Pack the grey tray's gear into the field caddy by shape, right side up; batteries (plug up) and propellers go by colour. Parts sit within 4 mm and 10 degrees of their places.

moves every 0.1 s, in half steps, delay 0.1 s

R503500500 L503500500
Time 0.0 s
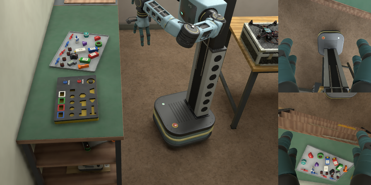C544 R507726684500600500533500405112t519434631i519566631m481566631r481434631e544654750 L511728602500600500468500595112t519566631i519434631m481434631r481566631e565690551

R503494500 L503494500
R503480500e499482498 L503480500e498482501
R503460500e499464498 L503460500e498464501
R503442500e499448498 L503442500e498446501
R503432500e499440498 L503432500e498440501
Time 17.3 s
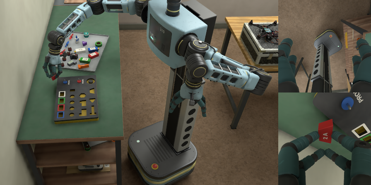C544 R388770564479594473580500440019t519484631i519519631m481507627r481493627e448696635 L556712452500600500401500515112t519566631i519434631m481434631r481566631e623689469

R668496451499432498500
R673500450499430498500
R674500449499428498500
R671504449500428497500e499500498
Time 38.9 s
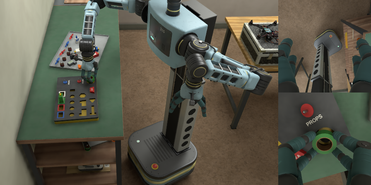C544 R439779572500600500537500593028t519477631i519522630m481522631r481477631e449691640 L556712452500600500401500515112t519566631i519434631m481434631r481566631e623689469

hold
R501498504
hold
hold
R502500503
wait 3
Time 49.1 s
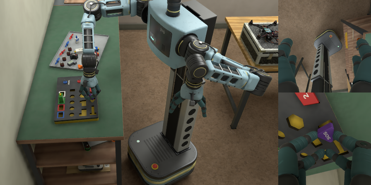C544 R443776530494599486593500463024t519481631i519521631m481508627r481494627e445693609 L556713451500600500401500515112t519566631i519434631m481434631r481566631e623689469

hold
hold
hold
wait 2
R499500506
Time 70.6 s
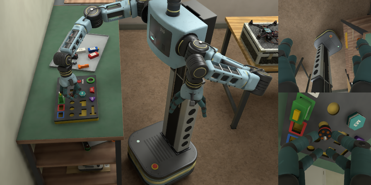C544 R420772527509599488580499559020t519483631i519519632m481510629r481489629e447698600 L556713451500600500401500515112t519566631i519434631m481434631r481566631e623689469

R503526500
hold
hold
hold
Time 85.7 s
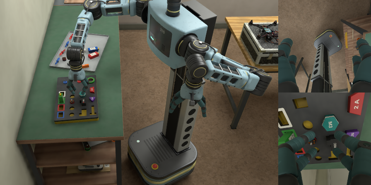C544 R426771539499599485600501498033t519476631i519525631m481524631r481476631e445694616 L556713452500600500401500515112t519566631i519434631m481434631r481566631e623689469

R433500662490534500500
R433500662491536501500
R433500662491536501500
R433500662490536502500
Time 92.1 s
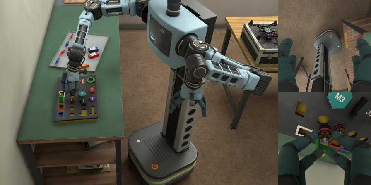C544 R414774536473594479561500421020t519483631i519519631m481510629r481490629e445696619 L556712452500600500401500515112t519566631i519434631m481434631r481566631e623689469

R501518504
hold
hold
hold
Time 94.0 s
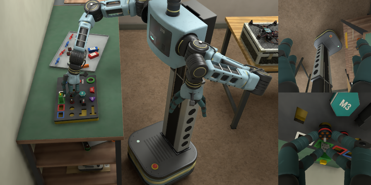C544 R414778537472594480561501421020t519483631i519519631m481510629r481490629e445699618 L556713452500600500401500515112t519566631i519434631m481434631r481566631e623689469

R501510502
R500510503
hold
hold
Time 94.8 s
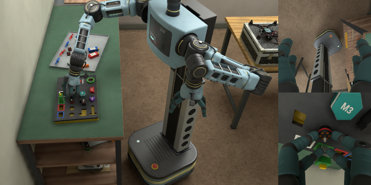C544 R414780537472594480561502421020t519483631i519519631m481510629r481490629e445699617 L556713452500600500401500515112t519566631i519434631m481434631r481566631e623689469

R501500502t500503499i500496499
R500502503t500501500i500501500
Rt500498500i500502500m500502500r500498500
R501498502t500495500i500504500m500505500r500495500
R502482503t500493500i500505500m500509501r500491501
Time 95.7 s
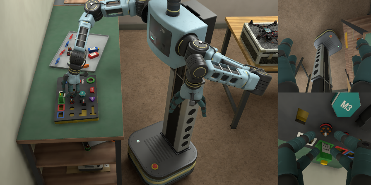C544 R414777538472594481561502421033t519476631i519525631m481520630r481481630e445697619 L556713451500600500401500515112t519566631i519434631m481434631r481566631e623689469

R523478640509518484500m500502500r500498500
R525490658511520480500t500501500e527478613
R528496666512522479500
R526498667511524478500
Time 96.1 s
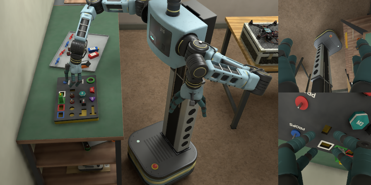C544 R417772557477596487554501416031t519476631i519523631m481523631r481478631e447694634 L556713452500600500401500515112t519566631i519434631m481434631r481566631e623689469

R528500669511524478500
R528500669510524476500
R528502669510522476500
R527512661508522477500
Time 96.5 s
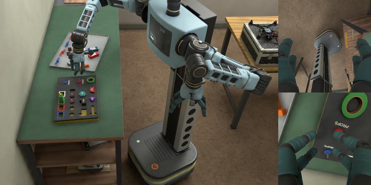C544 R420772581487599494544500410030t519477631i519523631m481523631r481477631e455692652 L556712452500600500401500515112t519566631i519434631m481434631r481566631e623689469

R527524650508520480500
R522538619506516484500
R516546586505512489500
R509542552
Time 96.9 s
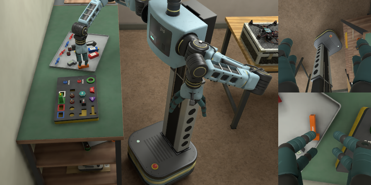C544 R424775604497600498534499406030t519477631i519523631m481523631r481477631e465692664 L556712452500600500401500515112t519566631i519434631m481434631r481566631e623689469

R507534527502504496500
R504522512
hold
hold
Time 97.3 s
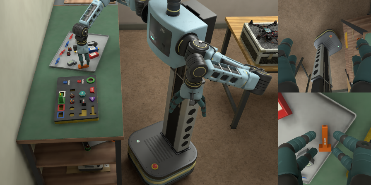C544 R425781611500600500531500405030t519477631i519523631m481523631r481477631e466692666 L556712452500600500401500515112t519566631i519434631m481434631r481566631e623689469

hold
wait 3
R502498499
hold
hold
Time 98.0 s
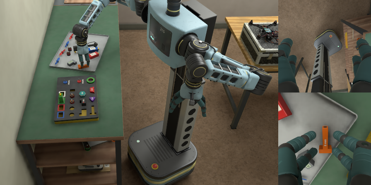C544 R425781611500600500531500405030t519477631i519523631m481523631r481477631e466693666 L556712452500600500401500515112t519566631i519434631m481434631r481566631e623689469

R502512499
R502524499
R503530500
R503528500
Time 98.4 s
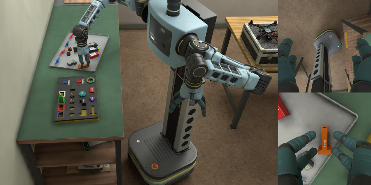C544 R425783610500600500531500405030t519477631i519523631m481523631r481477631e465693665 L556712452500600500401500515112t519566631i519434631m481434631r481566631e623689469

R503518500
hold
hold
hold
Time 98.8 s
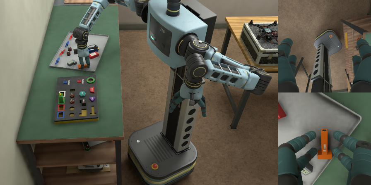C544 R425786610500600500531500405030t519477631i519523631m481523631r481477631e464694664 L556712452500600500401500515112t519566631i519434631m481434631r481566631e623689469

hold
R501500502t500507500i500493500m500495500r500505500
R501502502t500512500i500488500m500489500r500511500
Rt500504499i500494499m500494500r500506500
Rt500505498i500493498m500493498r500507498
Rt500503500i500496500m500496500r500504500
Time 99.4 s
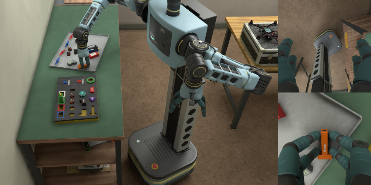C544 R425787610500600500531500405013t519486631i519515631m481516631r481484631e464694664 L556712452500600500401500515112t519566631i519434631m481434631r481566631e623689469

Rt500503499i500497499m500497499r500503499
Rt500505499i500493498m500494498r500506498
R502498499t500508496i500488494m500489495r500511495
R500482497501498502500t500507497i500488495
R500462490501496502500
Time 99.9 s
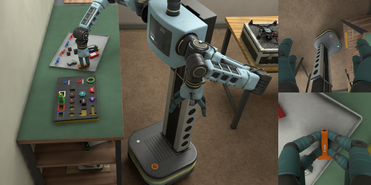C544 R425787610500600500531500405008t519488630i519512630m481512630r481488630e464694664 L556712452500600500401500515112t519566631i519434631m481434631r481566631e623689469

R501440467500486500500
R508426438500474500500
R516426401500458500500e462482463
R526434370500446500500
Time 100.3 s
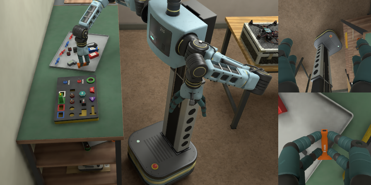C544 R425780607500600500536500407007t519488630i519512630m481512630r481488630e464693664 L556712452500600500401500515112t519566631i519434631m481434631r481566631e623689469

R534452349500436500500
R540470338500430500500
R544484333500428500500
R546492331500426500500
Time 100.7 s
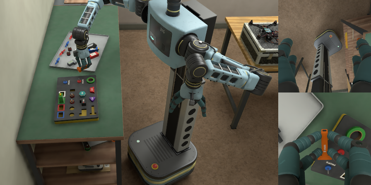C544 R429772586500600500562500422007t519488630i519512630m481512630r481488630e455691653 L556712452500600500401500515112t519566631i519434631m481434631r481566631e623689469

R547496330499426498500
R549498329499426498500e457506347
R549500329497426500500e470506345
R548500328497426500500e484506338
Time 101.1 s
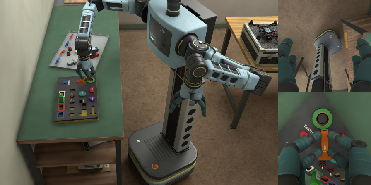C544 R436771560500600501587500451007t519488630i519512630m481512630r481488630e446692632 L556712452500600500401500515112t519566631i519434631m481434631r481566631e623689469

R547500330497426500500
R547502333497428500500
R543512348497436500500
R537524372497444500500
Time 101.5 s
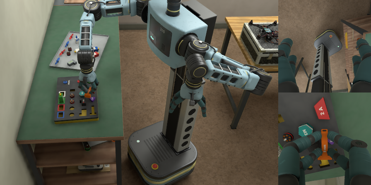C544 R442771538500600501598500482007t519488630i519512630m481512630r481488630e445693607 L556712451500600500401500515112t519566631i519434631m481434631r481566631e623689469

R526534408497462502500
R515538445497476502500
R507534475
R503526493
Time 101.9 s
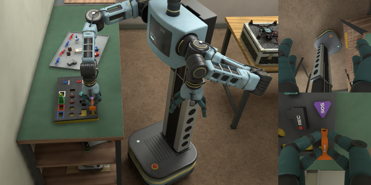C544 R448775517500600501599499512007t519488630i519512630m481512630r481488630e450697591 L556713451500600500401500515112t519566631i519434631m481434631r481566631e623689469

hold
hold
R500502503
hold
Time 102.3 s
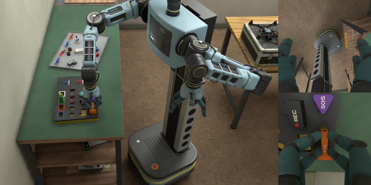C544 R448778516500600500599500514007t519488630i519512630m481512630r481488630e451699589 L556712452500600500401500515112t519566631i519434631m481434631r481566631e623689469

hold
hold
hold
hold
R501498504
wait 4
R500502503499500498500
R498504504
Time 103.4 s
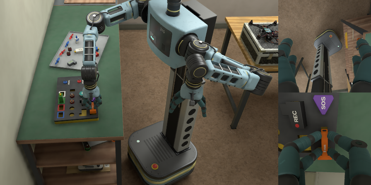C544 R448778517500600500599500514007t519488630i519512630m481512630r481488630e451699589 L556713452500600500401500515112t519566631i519434631m481434631r481566631e623689469

R498506504
R500508503
R501510504
R502512503
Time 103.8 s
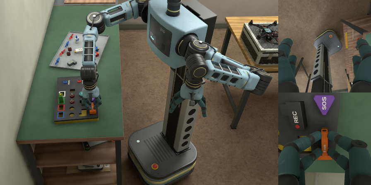C544 R448779517501600500599499513007t519488630i519512630m481512630r481488630e451700590 L556713452500600500401500515112t519566631i519434631m481434631r481566631e623689469

R502512503
R501512502
hold
hold
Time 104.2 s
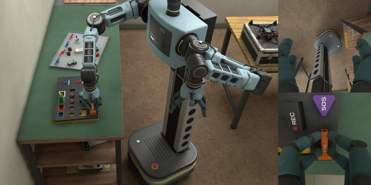C544 R448781517501600500599499514007t519488630i519512630m481512630r481488630e451701589 L556713452500600500401500515112t519566631i519434631m481434631r481566631e623689469

hold
Rm500491497r500509497
hold
hold
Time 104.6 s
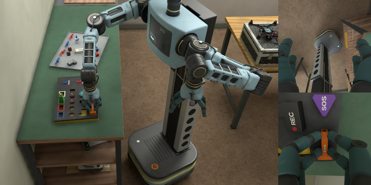C544 R448782517501600500599499514007t519488630i519512630m481512630r481488630e451701589 L556713452500600500401500515112t519566631i519434631m481434631r481566631e623689469

R501500502t500503499i500494498m500496498r500504498
R501502502t500501500i500499500m500500499r500500499
Rt500498500i500502500m500502500r500498500
R501498504t500498500i500502500m500502500r500498500
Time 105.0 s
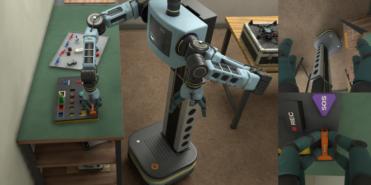C544 R448782517501600500599499514008t519488630i519512630m481513630r481487630e451701589 L556713452500600500401500515112t519566631i519434631m481434631r481566631e623689469

R499480506
R496460512
R486444539497504500500t500499500i500502500r500499500
R472440571494506499500t500498501m500501501r500498501
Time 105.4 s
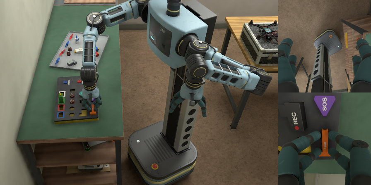C544 R447779517500600500599500514012t519486630i519514631m481515630r481486630e451700590 L556713451500600500401500515112t519566631i519434631m481434631r481566631e623689469

R456450611492508499500m500502501
R444466639489508498500i500502501r500498501
R436482657487510499500t500499500
R434492663487510499500i500501500m500501500
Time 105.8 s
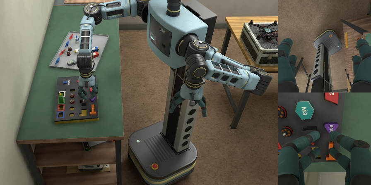C544 R441772532501600495600500510016t519484631i519516631m481516631r481484631e446695605 L556713452500600500401500515112t519566631i519434631m481434631r481566631e623689469

R432498667487512499500
R432500667489512498500e531486659
R432500667489512498500
R432500667487510499500
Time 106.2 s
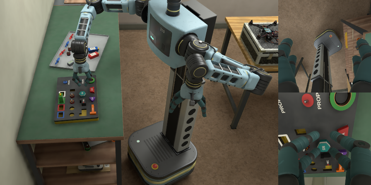C544 R430772556501599488600500504017t519483631i519517631m481517631r481483631e446694631 L556713452500600500401500515112t519566631i519434631m481434631r481566631e623689469

R433500666488510501500
R433500666488510501500
R433500666488512501500
R432500665488512501500
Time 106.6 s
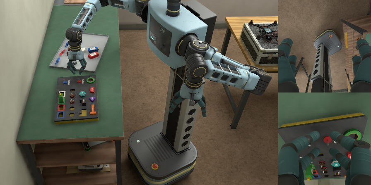C544 R419772581500598481600500499017t519483631i519517631m481517631r481483631e455693652 L556712452500600500401500515112t519566631i519434631m481434631r481566631e623689469

R433500666488512501500
R433500666487512502500
R432498665488512504500
R432500665488512504500
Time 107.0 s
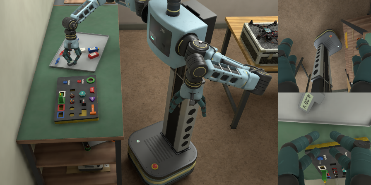C544 R408772605499597474600499492017t519483631i519517631m481517631r481483631e464692663 L556712452500600500401500515112t519566631i519434631m481434631r481566631e623689469

R434504661488510504500
R439514650490510502500
R451526625492508503500
R462538592495506503500
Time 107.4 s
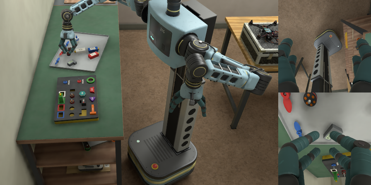C544 R398773629497595468599499487017t519483631i519517631m481517631r481483631e468693667 L556712452500600500401500515112t519566631i519434631m481434631r481566631e623689469

R478540557
R491536529
Re489500491
R501512504
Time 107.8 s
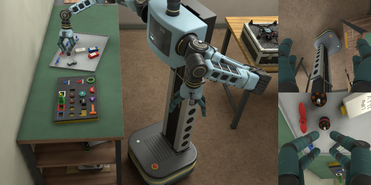C544 R394779638495594466599500485017t519483631i519517631m481517631r481483631e466695665 L555712452500600500401500515112t519566631i519434631m481434631r481566631e623689469

hold
hold
hold
hold
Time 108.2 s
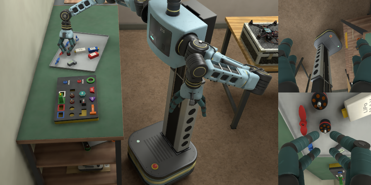C544 R394780638495594467599500485017t519483631i519517631m481517631r481483631e465694664 L555712452500600500401500515112t519566631i519434631m481434631r481566631e623689469

R503500500t500494500i500506500m500506500r500494500
R503502500t500492500i500508500m500508500r500492500
R503506500
R503508500
R502514499
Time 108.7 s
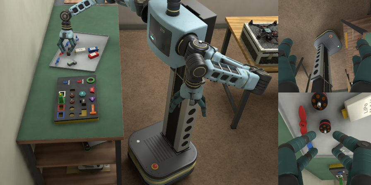C544 R394780638495594467599500485031t519476631i519523631m481523631r481477631e465694664 L556712452500600500401500515112t519566631i519434631m481434631r481566631e623689469

R502520499
R502522499
R503520500
R503514500
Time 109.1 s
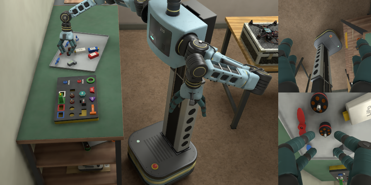C544 R394783638495594467599500485033t519475631i519525631m481525631r481476631e464695663 L555712452500600500401500515112t519566631i519434631m481434631r481566631e623689469

hold
hold
hold
hold
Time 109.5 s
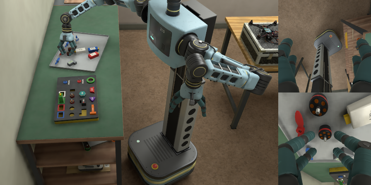C544 R394785638495594467599500485033t519475631i519525631m481525631r481476631e463696662 L556712452500600500401500515112t519566631i519434631m481434631r481566631e623689469

hold
hold
R503498498
hold
R503498498
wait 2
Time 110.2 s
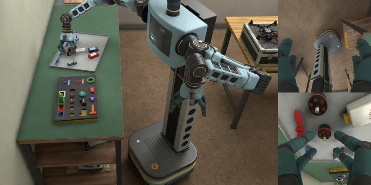C544 R394785637495594467599500485033t519475631i519525631m481525631r481476631e463696663 L556712452500600500401500515112t519566631i519434631m481434631r481566631e623689469

R502500499t500506500i500495500m500495500r500506500
R502502499t500512500i500489500m500489500r500512500
Rt500512500i500489500m500489500r500512500
Rt500502500i500498500m500498500r500502500
R503500500t500503498i500494497m500497498r500503498
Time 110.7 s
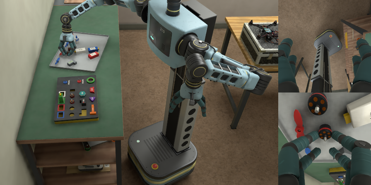C544 R394785637495594467599500485020t519483632i519520632m481516631r481486631e463696662 L556712452500600500401500515112t519566631i519434631m481434631r481566631e623689469

R503498500
R503482498t500507498i500490497m500494498r500506498
R503460490i500491498
R509436464498502501500
R516420433497504500500
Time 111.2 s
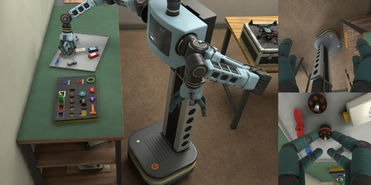C544 R394784637495594467599500485020t519483631i519519631m481512629r481489629e464696663 L555712452500600500401500515112t519566631i519434631m481434631r481566631e623689469

R523422394499506498500
R527432361500508500500
R530452337500508500500
R534470325500508500500
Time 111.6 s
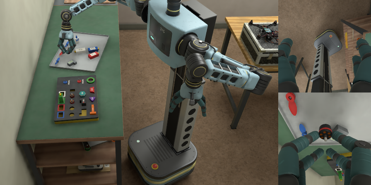C544 R396773624494594467598500482020t519484631i519520631m481510629r481491629e467692666 L556712452500600500401500515112t519566631i519434631m481434631r481566631e623689469

R536484321498510501500
R538492320497510500500
R539496319497510500500e444502434
R539498319497510500500e439500420
